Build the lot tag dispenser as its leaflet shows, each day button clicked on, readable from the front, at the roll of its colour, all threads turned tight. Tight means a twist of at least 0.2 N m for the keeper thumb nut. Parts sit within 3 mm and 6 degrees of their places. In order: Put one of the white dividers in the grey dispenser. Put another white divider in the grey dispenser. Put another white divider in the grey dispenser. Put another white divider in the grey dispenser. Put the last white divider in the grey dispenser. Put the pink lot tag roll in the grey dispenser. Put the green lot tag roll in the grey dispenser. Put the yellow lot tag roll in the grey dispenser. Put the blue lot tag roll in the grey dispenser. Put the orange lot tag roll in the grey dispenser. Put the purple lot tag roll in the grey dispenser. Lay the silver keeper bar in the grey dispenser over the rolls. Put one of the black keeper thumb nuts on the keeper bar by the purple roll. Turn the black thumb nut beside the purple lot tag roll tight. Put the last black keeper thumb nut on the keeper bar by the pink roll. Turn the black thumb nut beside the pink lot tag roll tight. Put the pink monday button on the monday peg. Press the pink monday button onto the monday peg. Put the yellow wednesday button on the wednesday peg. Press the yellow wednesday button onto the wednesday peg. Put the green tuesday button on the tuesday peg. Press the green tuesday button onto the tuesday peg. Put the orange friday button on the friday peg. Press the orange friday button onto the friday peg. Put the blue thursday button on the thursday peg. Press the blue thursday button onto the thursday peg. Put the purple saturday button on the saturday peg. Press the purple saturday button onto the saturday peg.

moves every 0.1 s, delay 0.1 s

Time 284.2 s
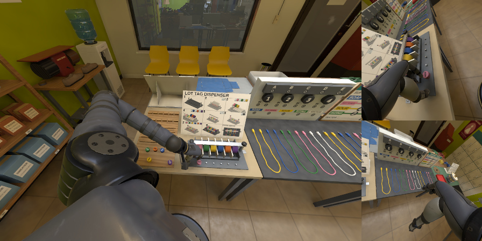C546 R632545266500600500572500569096t515488623i521606624m504606625r487607622l472604602e623535178 L517659327500600500406500467023t515479624i515425625m507456574r490460566l478461559e427572343 E546545

L448499511500484500500
L447501511500484500500
L447501510500484500500i500501500
L447501508500484501500
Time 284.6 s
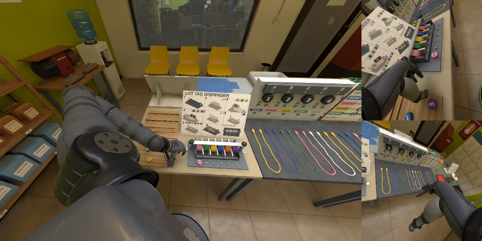C546 R632545266500600500572500569096t515488623i521606624m504606625r487607622l472604602e623535178 L496658332500600500416500446022t515479624i515427625m507456574r490460566l478461559e413561335 E546545

L447501506500483501500e479476480
L447502501500483500500e481478479
L449502496500483500500e485479482
L454505492500485500500
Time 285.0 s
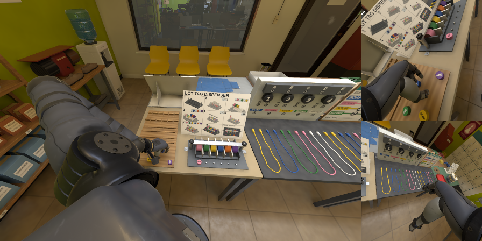C546 R632545266500600500572500569096t515488623i521606624m504606625r487607622l472604602e623535178 L473658335500600500431500427022t515479624i515428625m507456574r490460566l478461559e403550326 E546545

L464509492500488500500
L476513494500492500500
L488516497500496501500
L496513499500498501500
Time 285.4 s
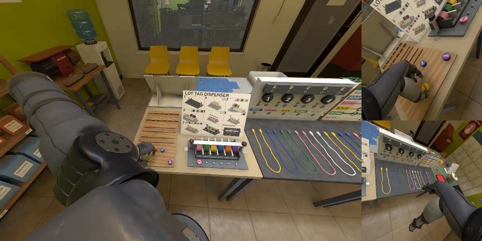C546 R632545266500600500572500569096t515488623i521606624m504606625r487607622l472604602e623535178 L457661332500600500445500416022t515479624i515428625m507456574r490460566l478461559e401546324 E546545

hold
hold
hold
hold
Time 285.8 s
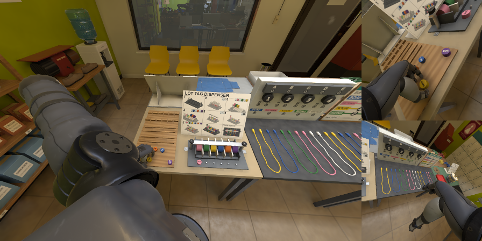C546 R632545266500600500572500569096t515488623i521606624m504606625r487607622l472604602e623535178 L456665331499600500447500415022t515479624i515428625m507456574r490460566l478461559e403549325 E546545

hold
hold
Lt500492500i500509500
Lt500488500i500512500
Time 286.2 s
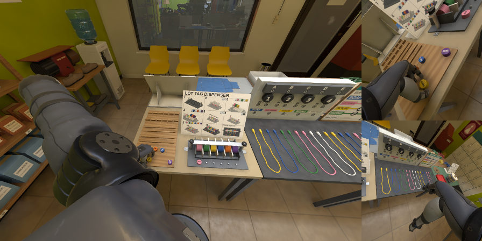C546 R632545266500600500572500569096t515488623i521606624m504606625r487607622l472604602e623535178 L456665332499600500447500415022t515479624i515428625m507456574r490460566l478461559e403549325 E546545

Lt500494500i500506500
Lt500496499i500505499m500500499r500500499
Lt501492498i502509497m500500497r500500497l501500497
Lt501491497
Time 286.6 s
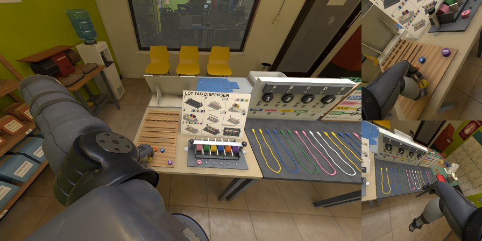C546 R632545266500600500572500569096t515488623i521606624m504606625r487607622l472604602e623535178 L456665332499600500447500415012t515472625i515435626m507456574r490460566l478461559e403549325 E546545

L503495500500502500500t501489497i502510497m500500497r500500497
L511484499500505500500m500500497r500500497l501500498
L523480498500509500500m500500497l500500498
L537486497500514500500t501490498m500500497r500500497l500500498
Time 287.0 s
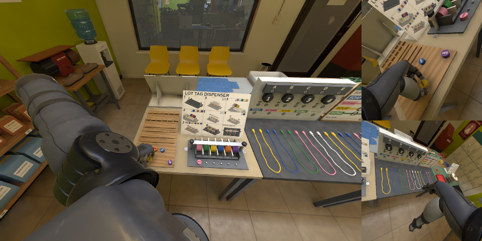C546 R632545266500600500572500569096t515488623i521606624m504606625r487607622l472604602e623535178 L458662331499600500444500417011t515471624i516436625m507456570r490460562l479461556e402547324 E546545

L545494498500518500500m500500497r500500497l500500498
L548497498499519500500
L549498498499519499500m500500497r500499498l500499498
L549498497500519499500
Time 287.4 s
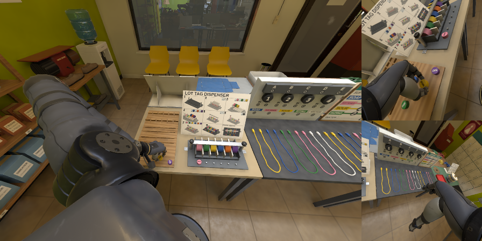C546 R632545266500600500572500569096t515488623i521606624m504606625r487607622l472604602e623535178 L475658330499600500426499433011t515471624i516436625m507456567r491460559l479460553e404551328 E546545

L548498497501519500500m500500497r499499498
L548498497501520500500
L548498497500520500500m500499498r499499499l500499499
L548498498500519500500
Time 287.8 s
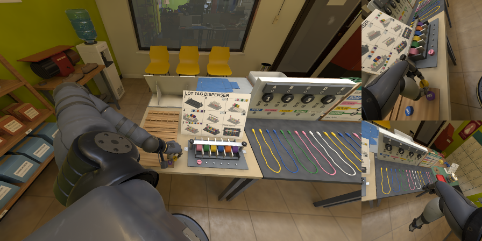C546 R632545266500600500572500569096t515488623i521606624m504606625r487607622l472604602e623535178 L496657329499600500410500456011t515471624i516436625m507456563r490459557l479459552e412560335 E546545

L548498498500519499500e532517520
L548498497500519499500r500498499
L548498497500519500500
L547499497500519500500
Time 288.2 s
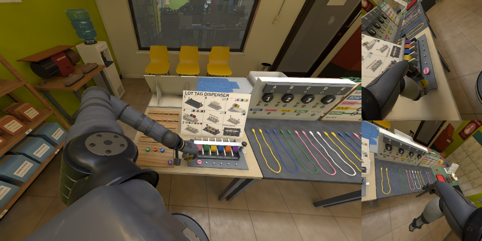C546 R632545266500600500572500569096t515488623i521606624m504606625r487607622l472604602e623535178 L517656328500600500401500484011t515471624i516436625m507455562r490458556l478459551e426568343 E546545

L547498498500519500500
L546498497500519500500
L542501497500517500500
L536507498500514499500
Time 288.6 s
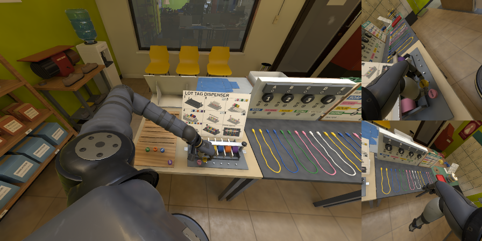C546 R632545266500600500572500569096t515488623i521606624m504606625r487607622l472604602e623535178 L537656327500600500401500512011t515471624i516436625m507455562r490457556l478458551e446570351 E546545

L525511499500510499500e537496505
L513514499500506500500e523500502
L504511500e512503500
L500506500
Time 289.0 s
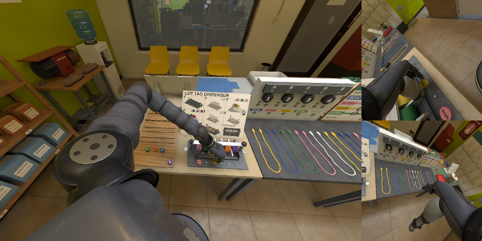C546 R632545266500600500572500569096t515488623i521606624m504606625r487607622l472604602e623535178 L549660326500600500404500528011t515471624i516436625m507455562r490457556l478458551e462569354 E546545

hold
hold
hold
Lt502490498l501501501
hold
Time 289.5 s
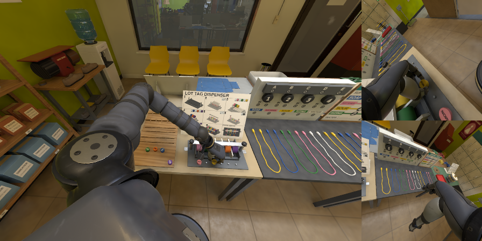C546 R632545266500600500572500569096t515488623i521606624m504606625r487607622l472604602e623535178 L549662326500600500404500528011t515471624i516436625m507455562r490457556l478458551e463570353 E546545

hold
Ll501501501
Lt500490497
hold
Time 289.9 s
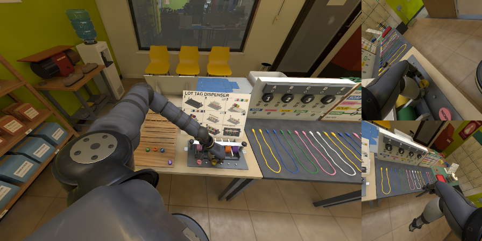C546 R632545266500600500572500569096t515488623i521606624m504606625r487607622l472604602e623535178 L549662326500600500404500528011t516471624i516436625m507455562r490457556l479460552e463570353 E546545

hold
hold
hold
L500500499500501500500
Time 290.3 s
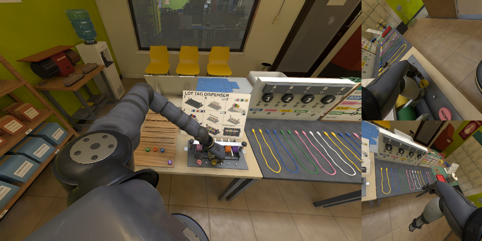C546 R632545266500600500572500569096t515488623i521606624m504606625r487607622l472604602e623535178 L549662326500600500404500528011t516471624i516436625m507455562r490457556l479460552e463570353 E546545

L499500499500504500500
L499500499500505500500
L500501499500504500500
L500503499500502500500
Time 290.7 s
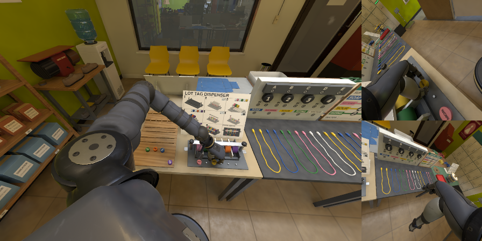C546 R632545266500600500572500569096t515488623i521606624m504606625r487607622l472604602e623535178 L549662326500600500405500533011t516471624i516436625m507455562r490457556l479460552e464568354 E546545

L500504500
L500505500
L500504500
L500503499
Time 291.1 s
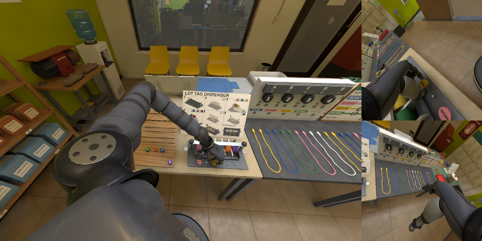C546 R632545266500600500572500569096t515488623i521606624m504606625r487607622l472604602e623535178 L549664326500600500406500534011t516471624i516436625m507455562r490457556l479460552e465568354 E546545

hold
hold
hold
hold
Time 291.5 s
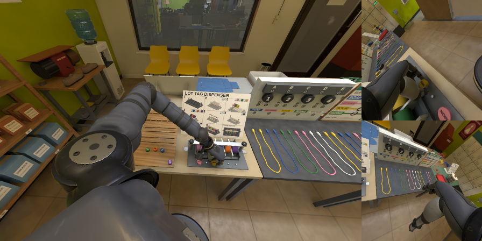C546 R632545266500600500572500569096t515488623i521606624m504606625r487607622l472604602e623535178 L549664325500600500406500534011t515471624i516436625m507455562r490457556l479460552e465569354 E546545

hold
Lt500495499i500505499l500500501
Lt501500500i500501500l500500501
Lt500502500i500498500l501500500
Lt500503500i500497500l501500500
Lt500503500i500496500
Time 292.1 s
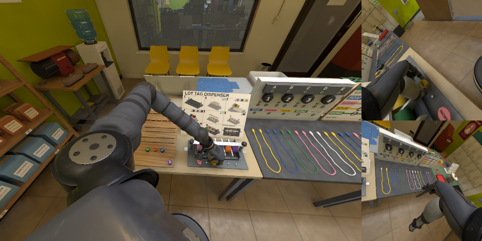C546 R632545266500600500572500569096t515488623i521606624m504606625r487607622l472604602e623535178 L549664325500600500406500534013t516473624i515435626m507455562r490457556l479460553e465569354 E546545

Lt500503500i500496500m500500501r500500501
Lm500501505r500500503l500501502
Lt500502500m500501506r500501504l500501505
Lm499500506r500502507
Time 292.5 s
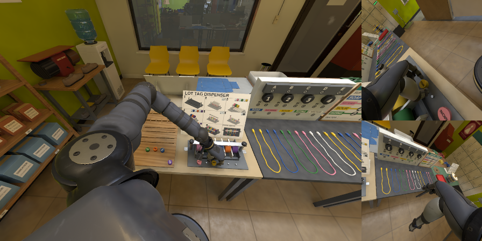C546 R632545266500600500572500569096t515488623i521606624m504606625r487607622l472604602e623535178 L549664325500600500406500534019t515476624i515430625m507455564r490457557l479460553e465569354 E546545

Lm499500506
Lm500500505r500500503l501500502
L500499500m500501504r500500502
L500496500m500500502r500500502l500500502
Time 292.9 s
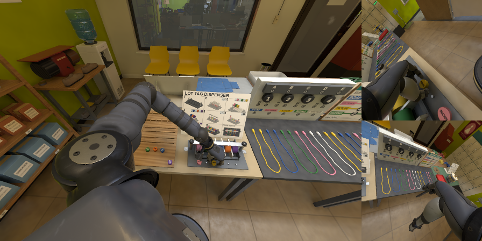C546 R632545266500600500572500569096t515488623i521606624m504606625r487607622l472604602e623535178 L549664325500600500406500534020t515477624i516429626m506456572r490459564l479461558e465569354 E546545

L500492500
L501490500m500500501r500501501
L503490500r500501501
L509493499
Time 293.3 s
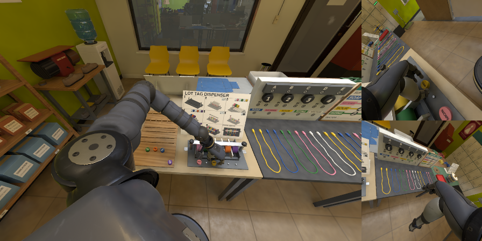C546 R632545266500600500572500569096t515488623i521606624m504606625r487607622l472604602e623535178 L549662325500600500406500534019t515477624i516429626m506456574r490459566l478461559e465568354 E546545

L518498497
L519501497
L511503498
L503504500
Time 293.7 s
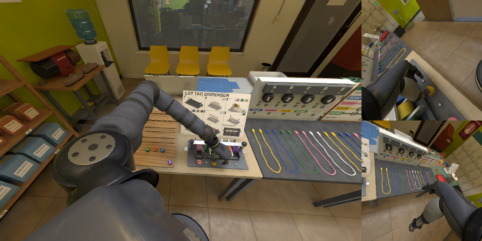C546 R632545266500600500572500569096t515488623i521606624m504606625r487607622l472604602e623535178 L555660324500600500406500534019t515477624i516429626m506457574r490460566l478461559e470568354 E546545

L499505500
L499506500
L500507500
L499508500
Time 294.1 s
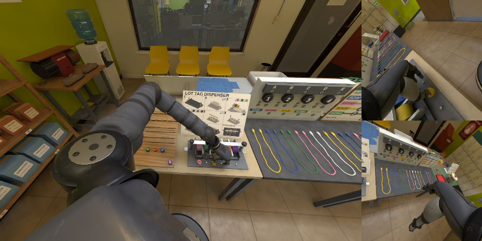C546 R632545266500600500572500569096t515488623i521606624m504606625r487607622l472604602e623535178 L556662325500600500406500534019t515477624i516429626m506457574r490460566l478461560e471569354 E546545

hold
hold
hold
L497493501t500500501i499498500
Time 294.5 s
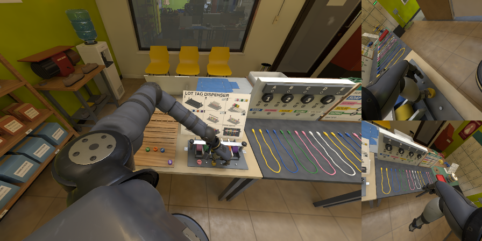C546 R632545266500600500572500569096t515488623i521606624m504606625r487607622l472604602e623535179 L556662325500600501406499534020t515478624i516429626m506457574r490460566l478461560e471569354 E546545

L493480502500501500500
L482471505500503499500t500501500e476476504
L465473507500506499500
L454484509500507499500
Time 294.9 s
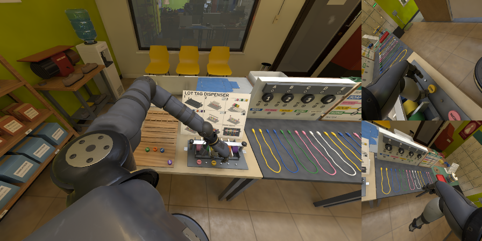C546 R632545266500600500572500569096t515488623i521606624m504606625r487607622l472604602e623535178 L550653326500600501407499536021t515478625i515428626m506457574r490460566l478461560e466564354 E546545

L449497510499508500500
L447504511499508501500
L447505512500508501500
L448505511500508500500
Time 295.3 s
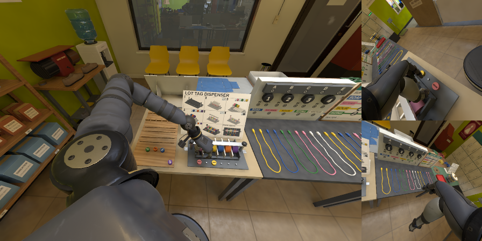C546 R632545266500600500572500569096t515488623i521606624m504606625r487607622l472604602e623535178 L529652330500600501412500547022t515479624i515428626m506457574r490460566l478461560e445560352 E546545

L448504511500508500500
L447504512500509501500
L447505512500509501500
L448505512500508500500
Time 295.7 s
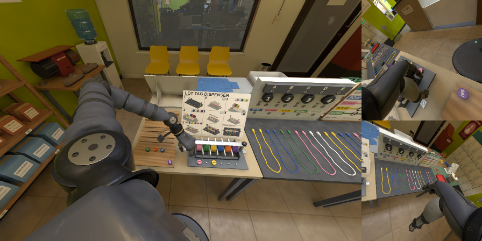C546 R632545266500600500572500569096t515488623i521606624m504606625r487607622l472604602e623535178 L506653336500600501418500557022t515479624i515428626m506457574r490460566l478461560e426561344 E546545

L448505512500508500500
L448505512500508500500
L448505511500508501500
L448504512500509501500
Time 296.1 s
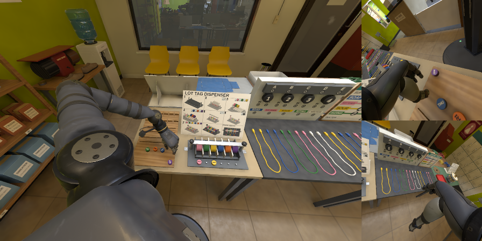C546 R632545266500600500572500569096t515488623i521606624m504606625r487607622l472604602e623535178 L484656340501600501425500566022t515479624i515428626m506457574r490460566l478461560e413558336 E546545

L448505512500509501500
L449505512500508500500
L452506511500507500500
L459510509500506501500
